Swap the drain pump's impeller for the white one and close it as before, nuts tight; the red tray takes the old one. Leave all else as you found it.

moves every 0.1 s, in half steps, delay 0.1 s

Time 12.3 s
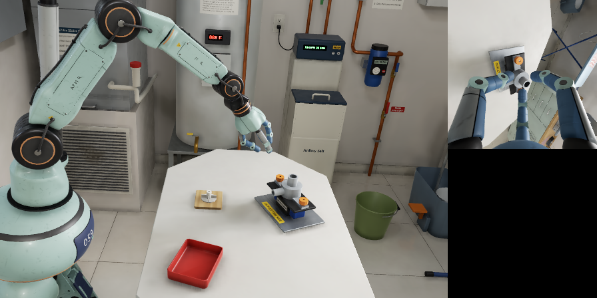C527 R540652551550585517586454476033t500475647i521512647m479513647e440551515

R531528508518570531500
R535534511518582531500
R535536511516590531500
R535536511510592526500
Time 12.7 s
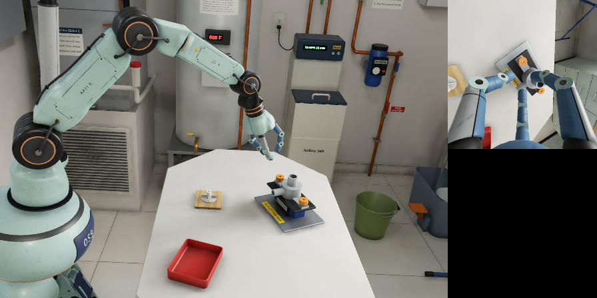C527 R546658553537593506569477431033t500475647i521512647m479513647e450561520

R535536511507592523500
R533534511503588519500
R529530510500580514500
R523520507497560508500
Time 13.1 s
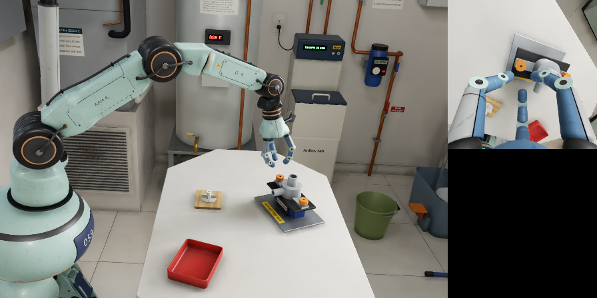C527 R553667555517598490505490401033t500475647i521512647m479513647e466586529

R516514504497542506500
R508506503498522502500
hold
hold
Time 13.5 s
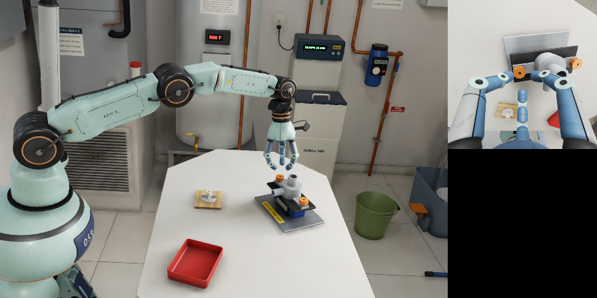C527 R556670555510598485479487403033t500475647i521512647m479513647e470597532

hold
hold
hold
hold
R500516498502500500500
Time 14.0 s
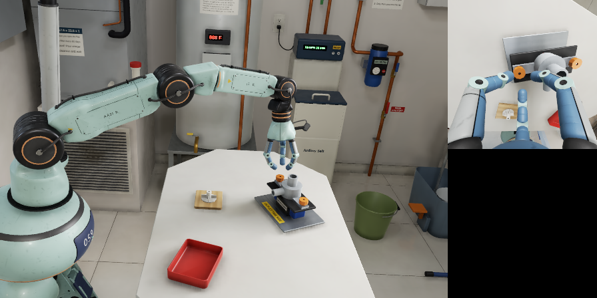C527 R556670556510598485478487403033t500475647i521512647m479513647e470597532

R500532498
R500538500
R500536500500502500500
R500532500
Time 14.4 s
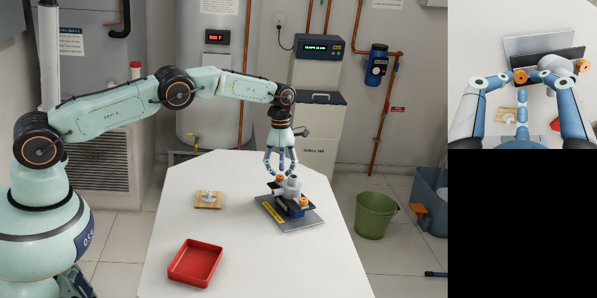C527 R556676555510598485478488403033t500475647i521512647m479513647e470599532

R502526500
R500516500
hold
hold
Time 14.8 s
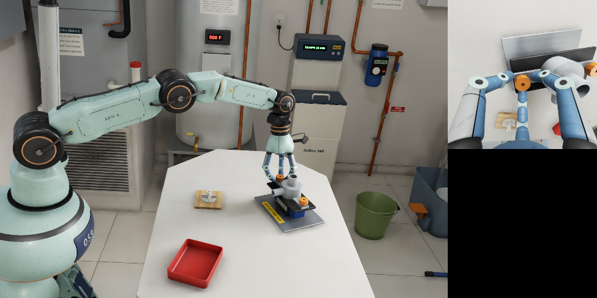C527 R556681555510598485478488403033t500475647i521512647m479513647e471601532

Rt500505500i496497500m504497500
hold
Rt500505500i495497500m505497500
Rt500505500i495497500m501500500
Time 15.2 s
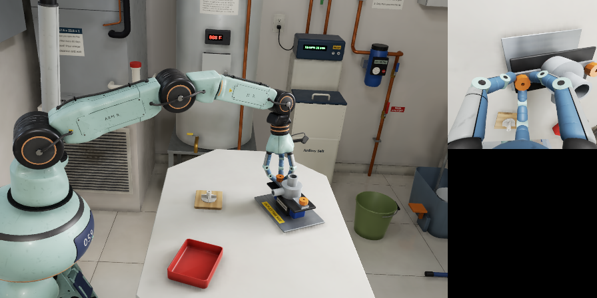C527 R556681555510598485478488403026t500479647i518510647m481511647e471601532

Rt500501500i498499500
Rt500505498i494497497m507496497
Rt500508496i490494494m512493494
Rt500509496i489494494m513492494
Rm512493494
Rm511494495
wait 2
R500500500500490502500
R500500500498478502500
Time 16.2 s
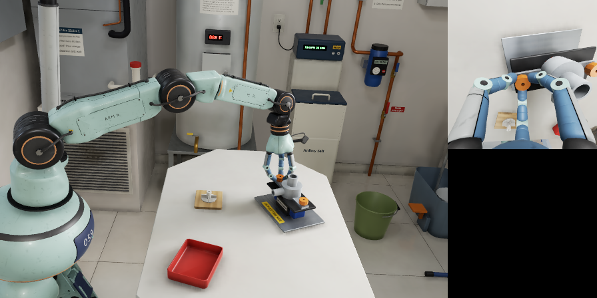C527 R556681555510598486478488403022t500481646i516509647m483510647e471601532

R500498500495462505500
R500498500495444507500
R500500500492424511500
R500500502490404513500
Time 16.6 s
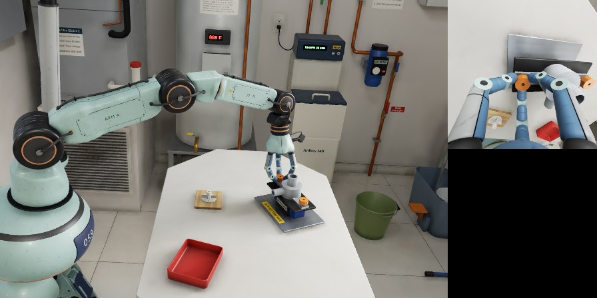C527 R556681555510598486506485401022t500481646i516510646m482509647e471600532

R500500502490396515500i490492495m514495494
R500498502490396515500t500509496i489491494m516494493
R500500502488394514500t500510495i488490493m518493491
R500500502488394514500t500511495m519493490
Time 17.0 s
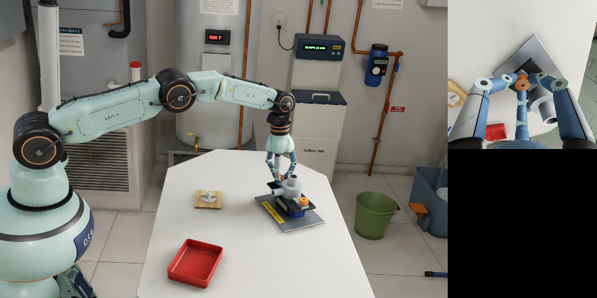C527 R556681556510599486573484434022t500482646i515510646m481509647e471601532

R500498502488394514500
R500498502490396515500
R500500502490394515500
R500500502488394514500
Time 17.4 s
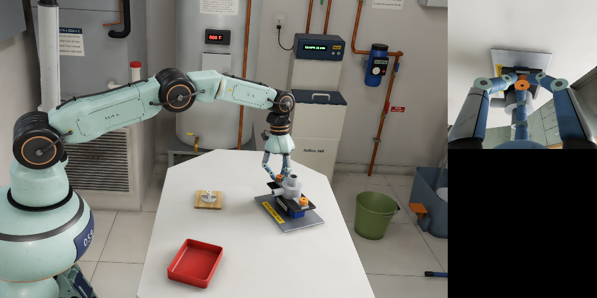C527 R556681556510599486599491508021t500481646i514509645m481509647e471601532

R500498502488394514500i491491495m520495490
R500498502488394514500
R498498502488394514500
R498498502488394512500
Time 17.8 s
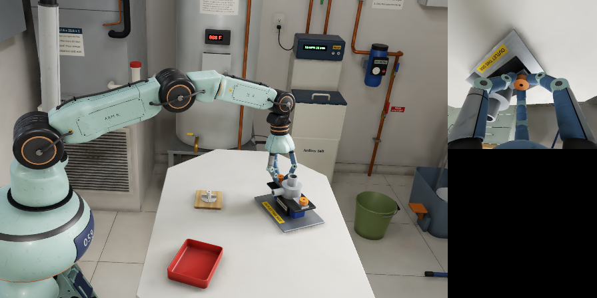C527 R556681556510599486563505578021t500480647i514508645m482508647e471600532

R498498502490394515500
R498498502488396514500
R498498502488394514500t499514493i490494496
R498498500488394514500t499514493m517495492
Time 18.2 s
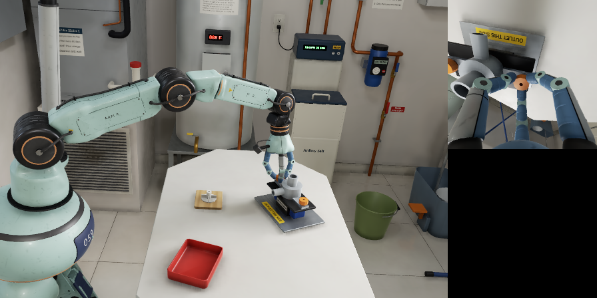C527 R556681555510599486487515598021t500480647i515507645m483508646e470600532

R498498500488394514500
R498498500488394512500
R498498500488394512500t499514493i488495495m515495493
R498498500488394514500
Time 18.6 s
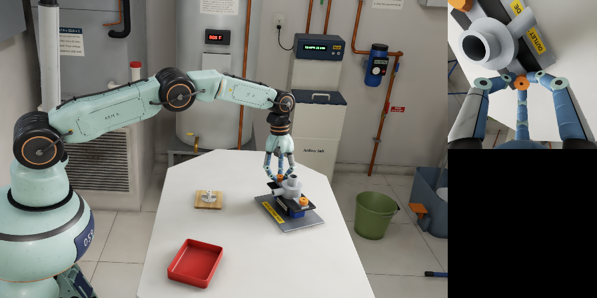C527 R556681555510599486420516557022t500480647i517507646m485509645e470600532

R498498500488394514500t499514493i486495494m513494494
R498498500488402512500
R498498498493440507500
R498498500497478504500
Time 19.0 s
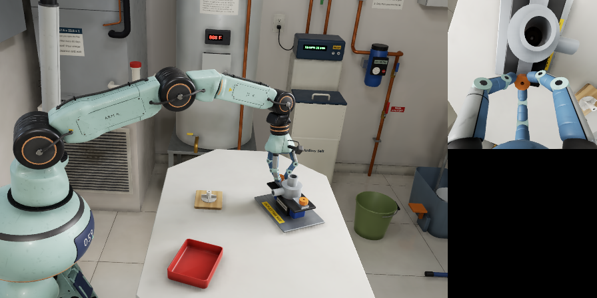C527 R556681555510599486402507483021t500480647i517508647m485509645e470600532

hold
hold
R500498500500504498500t500510496i488495495m509495496
R502496500500510498500t500503499i496498499m503498499
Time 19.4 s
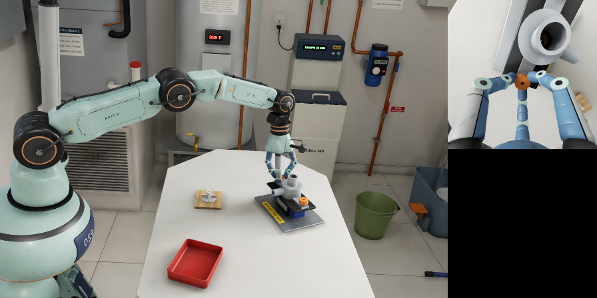C527 R556681555509599486404505473021t500481647i517508647m485509645e471600532

R502494500503526496500t500499500i501500500m499500500
R500492500505544493500t500497500i502501500m497501500
R500492500506570489500t500496499i503502499m497501499
R500496500508592487500
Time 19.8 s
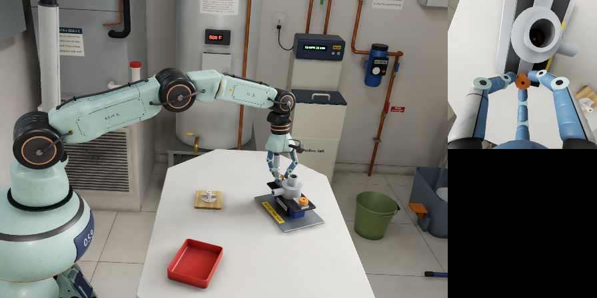C527 R556680555510599486401509492026t500479647i520509647m483510646e470600532

R500502500510604485500t500498500i502502500m499500500
R500502500512606486500i501502500m498501501
R500500500512604486500
R500500500512606486500
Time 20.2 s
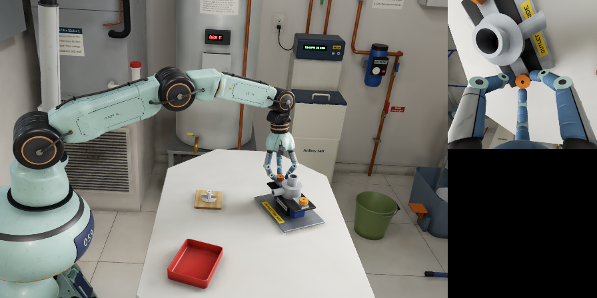C527 R556679555510598486430517569031t500476646i522511647m481511646e470599532

R500500500510606485500i500501500m499501501
R500500500510606487500
R500500500512608486500
R500500500512606486500
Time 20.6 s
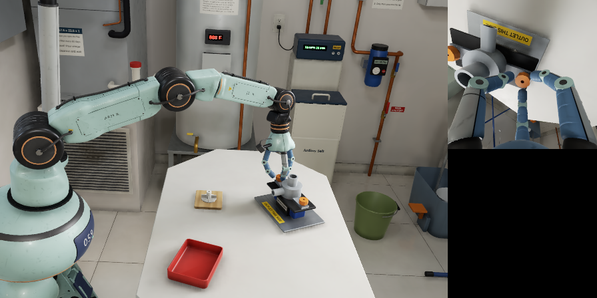C527 R556679555510598486493515599033t500476647i522512647m479512646e470600532

R500498500510604485500
R500500500510604485500
R500500500512606486500
R500500500512606486500
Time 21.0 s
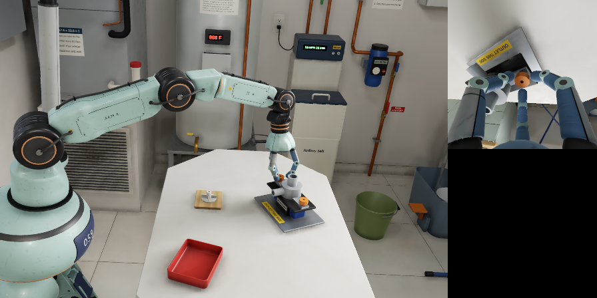C527 R556679555510598485567504574033t500476647i522512647m479513647e470600532

R500500500510604485500
R500500500510606485500
R500500500512606486500
R500500500512606486500
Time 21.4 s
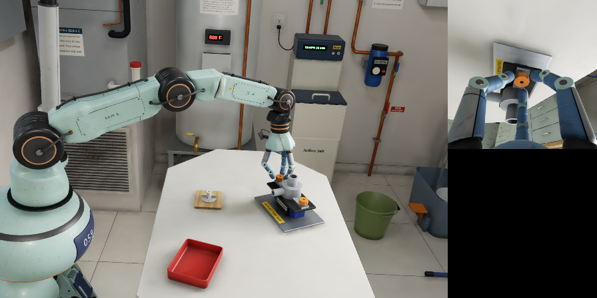C527 R556679555510598485599490503033t500476647i522512647m479513647e470600532

R500500500512604486500
R500502500510606485500
R500500500510606485500
R500500500512606486500
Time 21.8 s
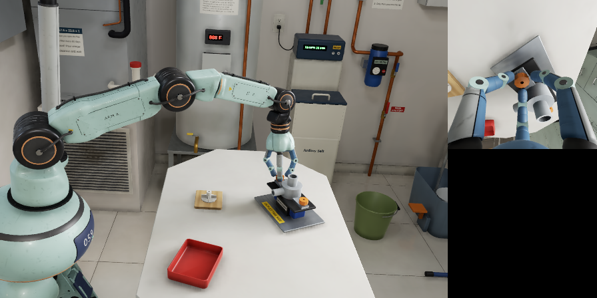C527 R556679555510598486570483430033t500476647i522512647m479513647e471600532

R500498500512606486500
R500500500510606485500
R500502500510606485500
R500502500510606485500
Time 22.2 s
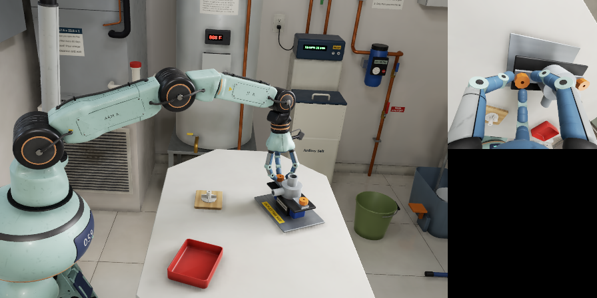C527 R556679555510599486496486401033t500476647i522512647m479513647e471600532

R500502500510606485500
R500504500510600485500
R500504500507562491500
R500502500503522496500
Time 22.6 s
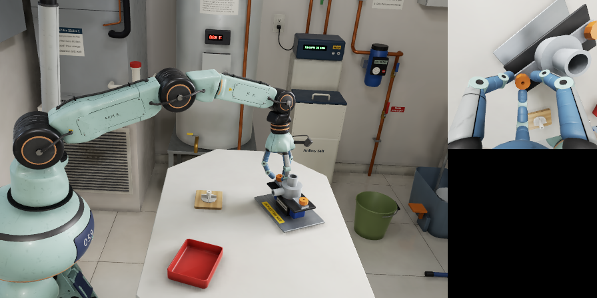C527 R556680555510598486427498432033t500476647i522512647m479513647e471600532

R500500500
hold
Rt500505500i495498500m504497500
R500502500
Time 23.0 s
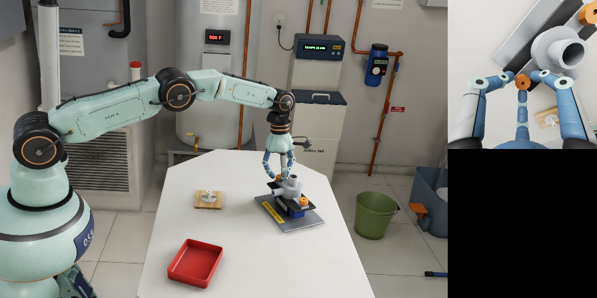C527 R556680555510598486420500440033t500476647i521512647m479512647e470600532

R500504500500498500500t500505500i495497500m504497500
R500504500t500505500i499500500
R500502500500496502500t500505500m500500499
R500502500500492502500t500503498i493496497m506497497
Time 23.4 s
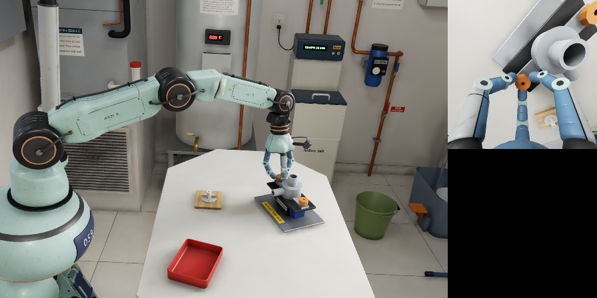C527 R556680555510598486421500439025t500481647i519511647m482510647e470600532

R500504500498486502500t500507496i488492494m511494495
R500502500495470503500t500510495i484490492m515491493
R500502500495450507500m515492493
R500500500492426511500m514493493
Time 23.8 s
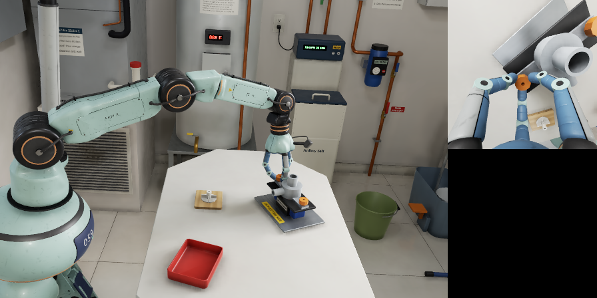C527 R556681555510598486433496425022t500482646i517510647m483509646e471600532

R500500500490406513500
R500502500490398515500
R500500500490396515500
R500500500488394514500
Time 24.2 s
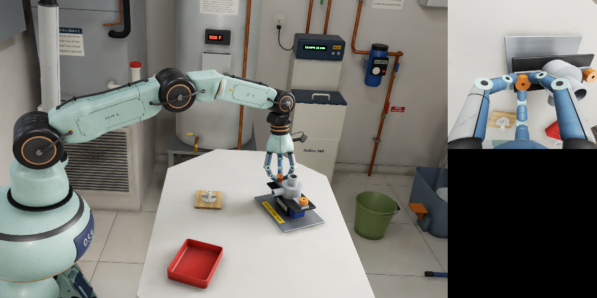C527 R556681556510599486498486401022t500483646i516510647m483509646e471600532

R500500500488396514500
R500500500488396514500i488490493m517494492
R500500498490396515500
R500500498490396515500
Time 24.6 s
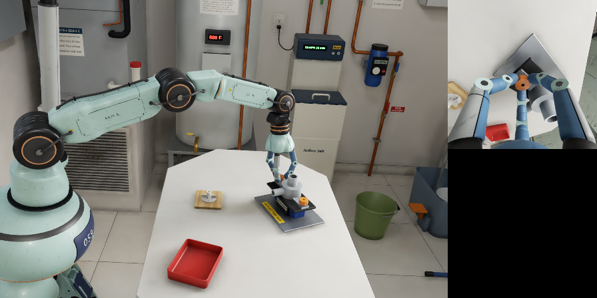C527 R556680556510598486571483431021t500483646i515510646m482509647e471600532

R500500498488398514500
R500500498488396514500
R502500498488394514500
R502500498488396512500i490492495m518494491
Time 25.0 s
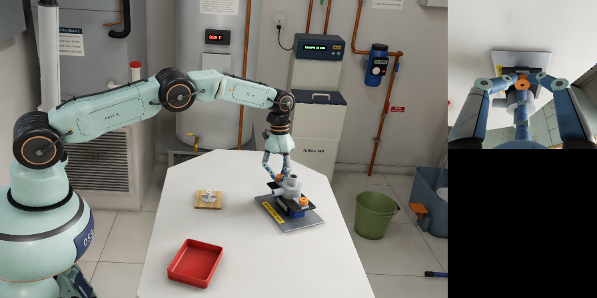C527 R556680556510599486599492513021t500482646i515509645m482509647e471600532

R502502498488396512500
R502502500488396514500
R502502500488396514500
R502502500488396514500
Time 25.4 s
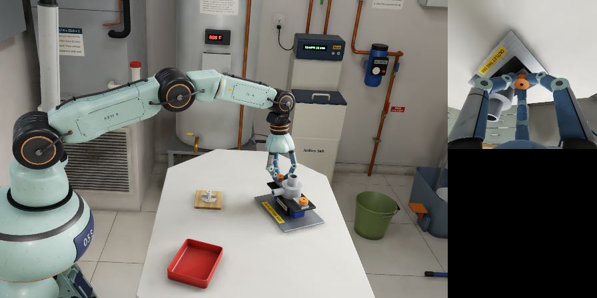C527 R556680556510599486568504573021t500481647i515508645m483509647e471600532

R502500498488396512500
R502500500488394512500t499512494i490495496m516494492
R502502500488396514500
R502502500488396514500
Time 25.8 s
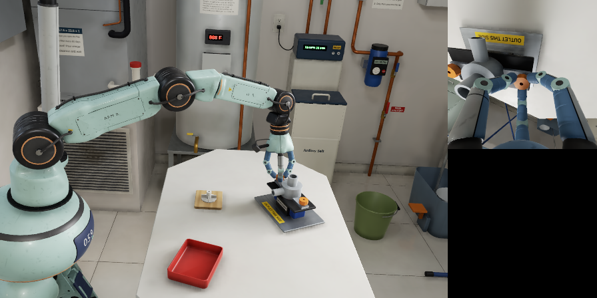C527 R556680555510599486495514599021t500481647i516508645m484509646e470600532

R502500500488396512500
R502500500488394512500
R502500500488396512500m513494494
R502502500488396514500
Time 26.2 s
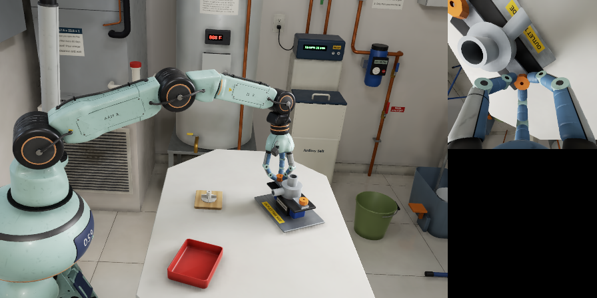C527 R556680555510599486425516564021t500481647i517509646m485509646e471600532

R502502502488396514500
R502500502490394513500
R500500500490402513500i486494494m511492494
R500502500493440507500
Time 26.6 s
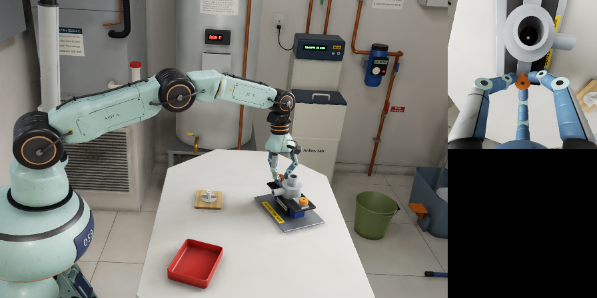C527 R556680555510599486401508491022t500482647i518509647m486510645e471600532

hold
Rt500510495i487494495m509492496
Ri489495495m508493496
Rt500508496i491496496m506494497
R500500500500504500500t500503499i497499499m502498499
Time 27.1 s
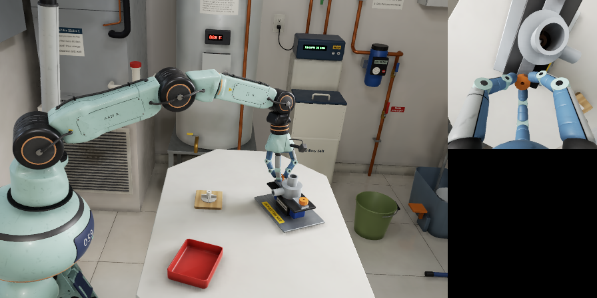C527 R556680555510599486404506474022t500481646i518509647m485510645e471600532

R500498500500510498500t500499500i501501500m499501500
R500496500503524496500t500497500i503502500m498502500
R500494500505542495500t500496500i503502500m497502500
R500496500507570491500
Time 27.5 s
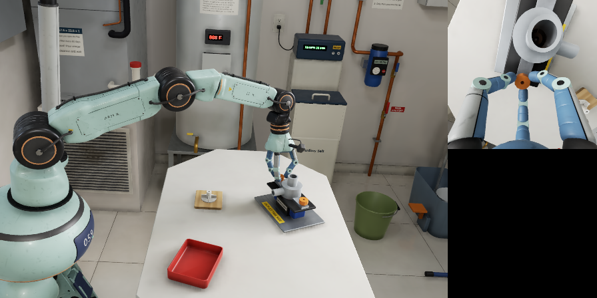C527 R556680555510599486401508487027t500479647i520511647m483512645e470600532

R500498500508594487500i502501500m498500500
R500498500510602485500t500499500m498500501
R500500500510604485500i500501500
R500500500510604485500m498500501
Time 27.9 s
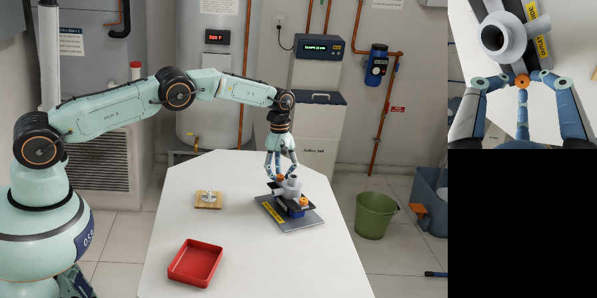C527 R556679555510598486417516554032t500476647i522512647m481512646e470599532

R500500500510606485500
R500500500512606486500i500500499
R500500500512604486500
R500500500510604485500
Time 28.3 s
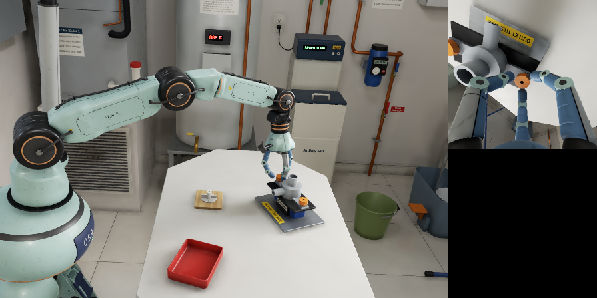C527 R556679555510598486484516597032t500476647i521512647m479512646e470599532

R500500500510604485500
R500500500512604486500
R500500500512604486500
R500500500512606486500
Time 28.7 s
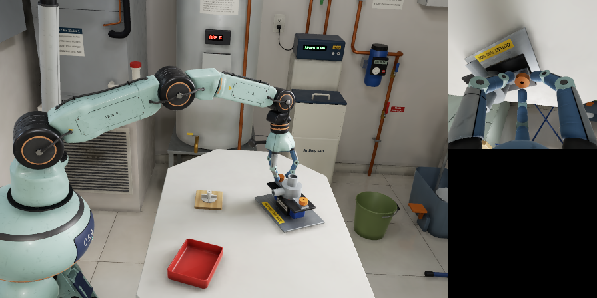C527 R556679555510598486559505580032t500476647i521512646m479512646e470599532

R500500500512606486500
R500498500510606487500
R500498500510606487500
R500502500510606485500
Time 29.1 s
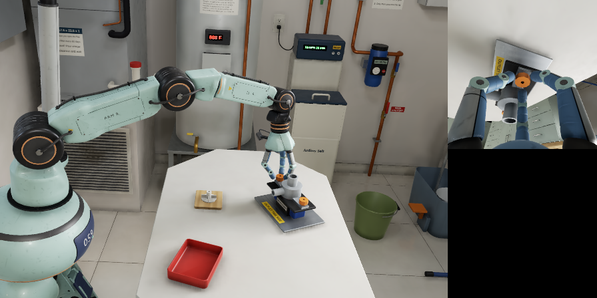C527 R556679555510598486599492513032t500476647i521512646m479512646e470599532

R500502500512606486500
R500500500512606486500
R500500498510604485500
R500500500510606485500
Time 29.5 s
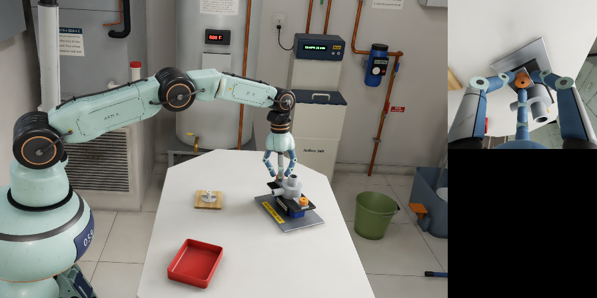C527 R556679555510599486577484438032t500476647i521512646m479512646e470600532

R500500500510606485500
R500500500510606485500
R500500500510606485500
R500502500510606485500
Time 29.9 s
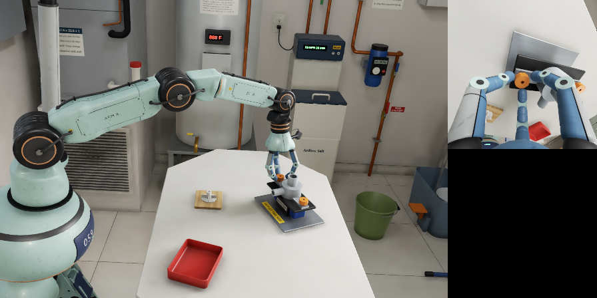C527 R556679555510599486506485401032t500476647i521512646m479512646e470600532

R500502500510606483500
R500504500510606483500
R500504500510598485500
R500502500507562493500
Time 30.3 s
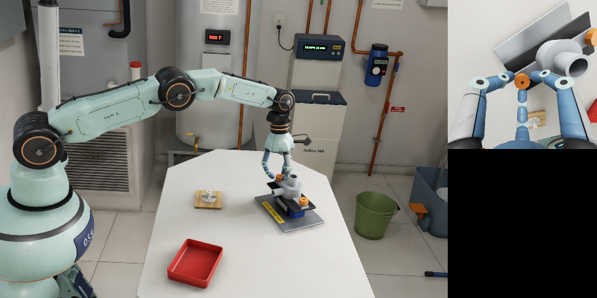C527 R556680555510598485432496427032t500476647i521512646m479512646e470599532

hold
hold
hold
R500504500t500506500i496498500m504498500
R500506500
